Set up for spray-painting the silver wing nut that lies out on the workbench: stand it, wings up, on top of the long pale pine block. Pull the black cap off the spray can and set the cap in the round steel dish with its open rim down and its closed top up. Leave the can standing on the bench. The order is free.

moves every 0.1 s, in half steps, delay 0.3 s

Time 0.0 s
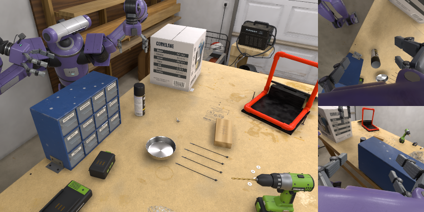C535 R374626523591540509508503400128e277675518 L468636589500600500596500529128e473604668

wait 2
R500502500 L500502500
Re498500505 Le502492504
Re496498511 Le502486505
Re495498513 Le502482505
R500504500e495500513 Le502480505
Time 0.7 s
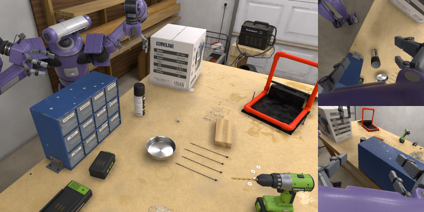C535 R374626523591540509508503400128e277675519 L468636589500600500596500529128e473603668

Re494498516 Le501476506
Re494496520 L502502499e503472507
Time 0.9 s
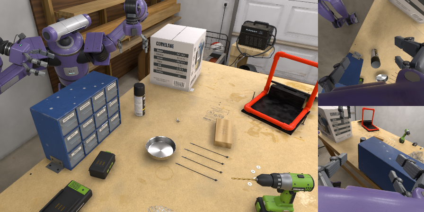C535 R374626523591540508508503400128e277674520 L468636589500600500596500529128e473602668

R499502498e493494523 Le503468507
Re492494526 L500502500e503464507
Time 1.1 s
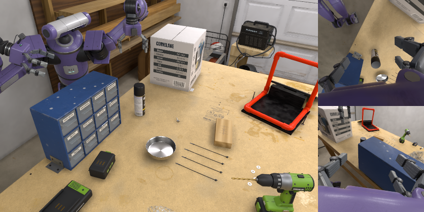C535 R375626523591540509508503400128e276674522 L468636589500600500596500529128e473599669

R500504500e493494529 Le505464507
Re494492531 Le507462506
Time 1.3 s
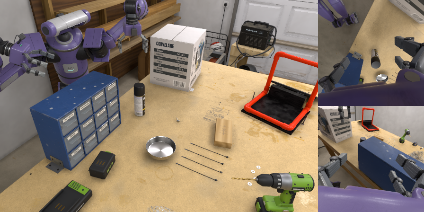C535 R374626523591540509508503400128e275674524 L468636589500600500596500529128e474595670

Re493490534 Le509462505
Re492488536 Le511462504
